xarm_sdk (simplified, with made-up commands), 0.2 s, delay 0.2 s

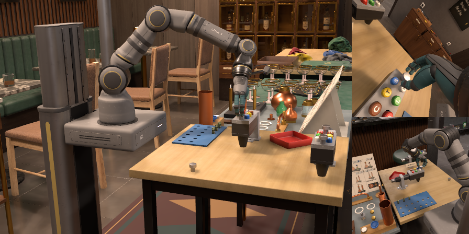R 517 17 138, -1 0 -100, 2 -100 0, 26, tips 12 20 105, 21 59 105, 6 59 106. Base. Camera 857 -1341 488, -38 89 -25, 92 38 -3
arm.set_servo_cartesian([516.9, 16.8, 137.6, 180.0, 0.6, 1.4])
arm.set_gripper_position(275)
arm.move_thumb(12.0, 20.3, 104.7)
arm.move_index(20.5, 58.9, 105.4)
arm.move_middle(6.1, 59.1, 105.6)
base.move(0.0, 0.0, 0.0)

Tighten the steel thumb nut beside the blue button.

arm.set_servo_cartesian([517.7, 15.6, 142.7, 179.9, -0.2, 23.2])
arm.set_gripper_position(279)
arm.move_thumb(12.2, 19.8, 104.7)
arm.move_index(20.5, 59.2, 105.4)
arm.move_middle(5.2, 58.9, 105.5)
